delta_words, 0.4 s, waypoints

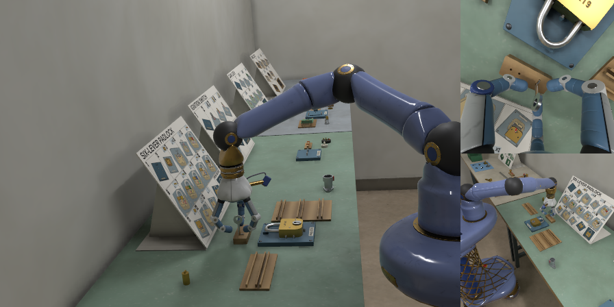R -37 585 1369, 1 100 0, -18 0 -98, 34, tips 0 -25 133, 22 13 133, -22 13 133. Base. Camera 617, -3 27 96, 99 10 0

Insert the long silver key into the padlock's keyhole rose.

R right 0 close 15t500505500i492495500m508495500 B500500500
